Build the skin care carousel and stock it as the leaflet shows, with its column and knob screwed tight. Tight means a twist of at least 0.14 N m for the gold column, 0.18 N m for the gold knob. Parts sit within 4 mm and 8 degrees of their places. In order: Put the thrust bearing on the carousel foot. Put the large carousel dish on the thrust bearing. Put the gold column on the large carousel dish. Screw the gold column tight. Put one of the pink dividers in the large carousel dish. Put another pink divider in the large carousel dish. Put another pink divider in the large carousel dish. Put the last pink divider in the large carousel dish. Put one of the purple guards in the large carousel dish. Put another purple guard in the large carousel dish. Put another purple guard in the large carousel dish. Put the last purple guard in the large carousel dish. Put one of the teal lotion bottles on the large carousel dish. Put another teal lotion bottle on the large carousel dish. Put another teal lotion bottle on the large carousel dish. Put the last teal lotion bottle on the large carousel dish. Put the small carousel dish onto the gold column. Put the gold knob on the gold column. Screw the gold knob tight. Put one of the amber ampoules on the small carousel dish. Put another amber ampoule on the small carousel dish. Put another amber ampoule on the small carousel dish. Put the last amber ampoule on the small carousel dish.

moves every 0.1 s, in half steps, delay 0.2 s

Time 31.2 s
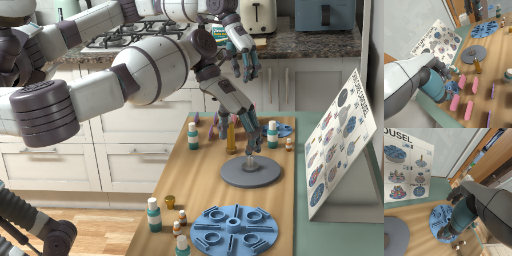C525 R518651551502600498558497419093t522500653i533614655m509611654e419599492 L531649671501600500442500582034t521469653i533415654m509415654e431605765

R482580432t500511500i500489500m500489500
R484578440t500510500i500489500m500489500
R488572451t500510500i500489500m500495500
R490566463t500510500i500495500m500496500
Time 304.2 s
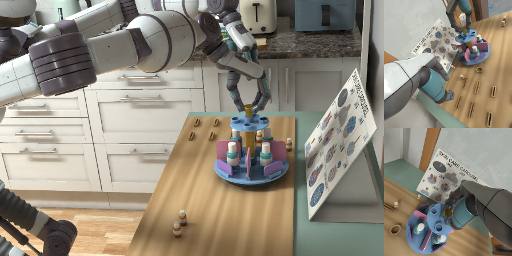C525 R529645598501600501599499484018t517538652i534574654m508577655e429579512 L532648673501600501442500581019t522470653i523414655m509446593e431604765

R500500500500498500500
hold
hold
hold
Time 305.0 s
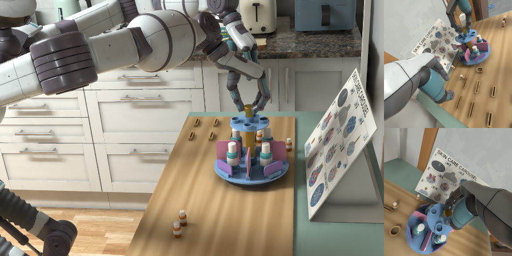C525 R529645598501600501598499481018t518538653i533575654m508577655e429579513 L532648673501600501442500581019t522470653i523414655m509446593e431604765

R502500499500506500500
hold
hold
R502500499500508500500t513536486
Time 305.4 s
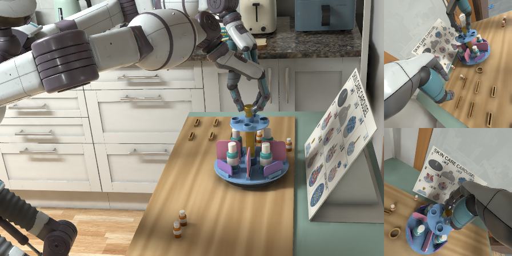C525 R529645598501600501597499475018t518538653i533575654m508577655e430579514 L532648673501600501442500581019t522470653i523414655m509446593e431604765

R501500497500514500500
hold
hold
hold
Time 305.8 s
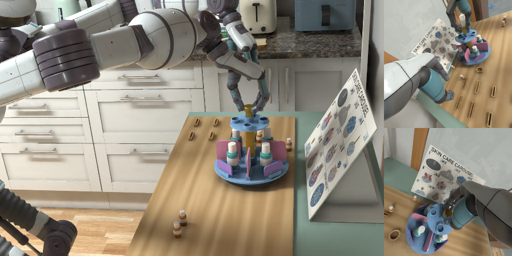C525 R529645598501600501596499471018t518538653i533575654m508577655e430578515 L532648673501600501442500581019t522470653i523414655m509446593e431604765

hold
Lt500504501i500493501m499500505
Lt499518503i502481502m498493527
Lt500533501i505467501m497465552
Lt500536498i509466498m500437553
Rt514536485 Lt501527496i504477496m502434532
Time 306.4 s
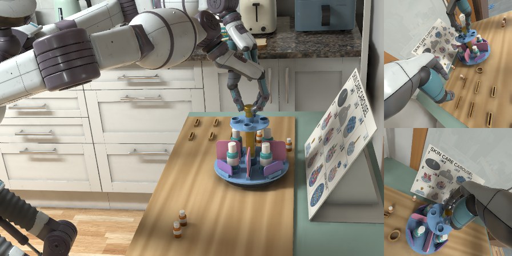C525 R529645598501600501596499470018t518538653i533575654m508577655e430578515 L532648673501600501442500581029t521475654i523406656m507446602e431604765

Li506489497m502456509
Lm502480500
hold
hold
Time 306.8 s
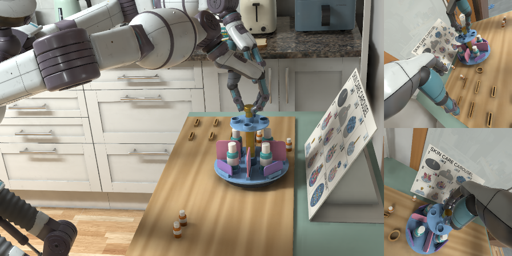C525 R529645598501600501596499470018t518538653i533575654m508577655e430578515 L532648673501600501442500581111t521510653i530375655m508382655e431604765

Lm500499500
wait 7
Rt514535487 Lt500497501i500498500
Rt507517495i498492497m500491496 Lt500491502i500502500m500504500
Rt499500500i500501500m500499500 Lt500491501i500506500m500507500
Rt500499500m500501500 Li500505500m500510500
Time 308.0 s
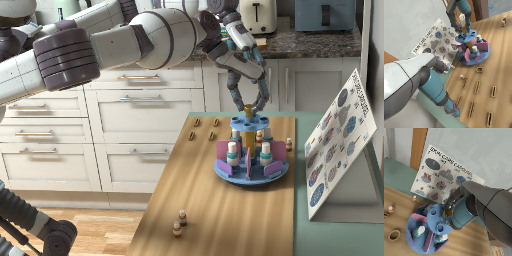C525 R529645598501600501596499470018t519538653i533575654m508577655e430578515 L532648673501600501442500581119t522514652i533374655m509370655e431604765

Ri500501500 Lt499496500i500504500m500505500
Rt501501500i500501500m500501500 Li500503500m500505500
Rt501500500i500501500m500502500 Lt500497500i500501500m500501500
Rt501496500i500505500m500506500 Lt500492501i500503500m500503500
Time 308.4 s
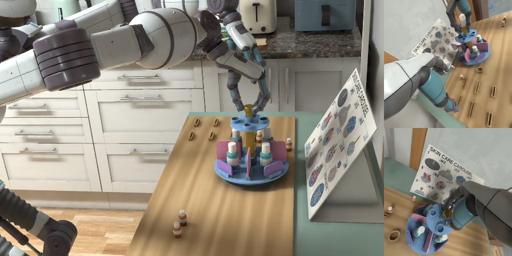C525 R529645598501600501595499470023t518535653i534577654m508578655e430578515 L532648673501600501442500581103t521503653i533380655m509379654e431604765

Rt502494499i500510500m500508499 Lt501500500i501499500m500501500
Rt503494500m501506500 Lt500502500i501500500
Rt502498500i500504500
Li500501500
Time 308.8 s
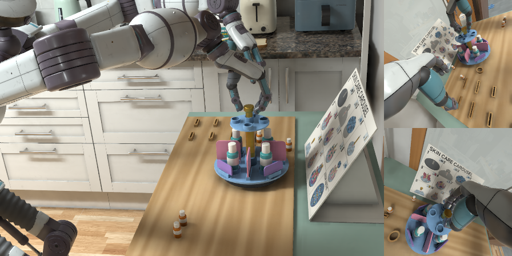C525 R529645598501600501595499470031t519531653i534582654m508583655e430578515 L532648673501600501442500581096t521498654i533382655m509381654e431604765

hold
R499488498t500501500 L502494493500504500500
R498468494 L504484486500512500500
R492452477500496500500 L508490474498522501500
R485450456498492501500 L511508465497530499500
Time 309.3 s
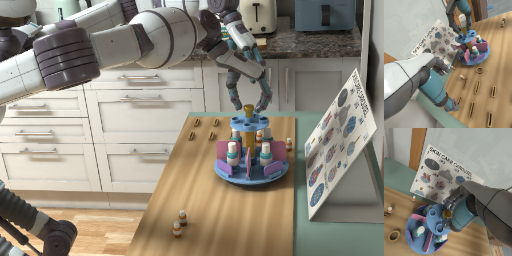C525 R529644598501600501595499470037t521529653i534586654m509586655e430578515 L532647672501600501443500582100t521502654i534382655m509381654e431604765

R479458431499488503500e454486444 L513528458497534499500
R473466414501486502500e441496425 L513540456498536501500
R470476403501484502500e433508415 L513546458498536501500
R466486398500482500500e432516415 L513550458498536501500
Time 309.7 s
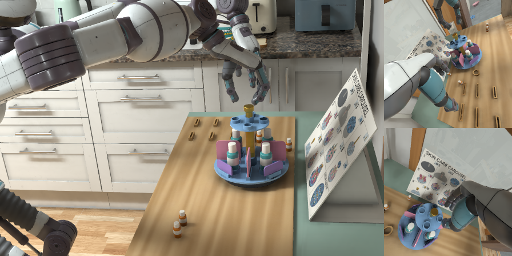C525 R526634587501600500597499476036t521530653i534586654m509586655e424574508 L535649665502600499463502593100t521502654i534382655m509381654e437606759

R468494397500482500500e430524418 L515556457497534499500
R468500399501482502500e430530422 L514562460497534499500
R468506399501482502500e430532429 L514568460498534501500
R468510399501482502500e429534433 L514570461498534501500
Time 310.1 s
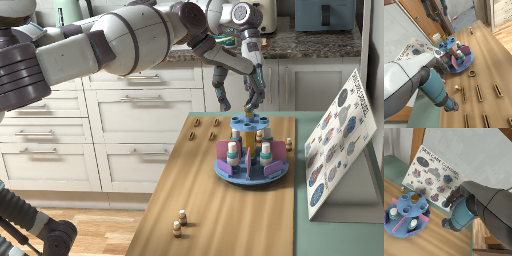C525 R519631566501600500599499488036t521530653i534586654m509586655e410577491 L538660655501600497488503599100t521502654i534382655m509381654e446612750

R466518399501482502500e431536439 L512566466498528501500
R467526401501482502500e433538444 L508560474499522498500
R470530409500484500500 L505550484499514498500
R473536420500486500500 L501540491500508500500
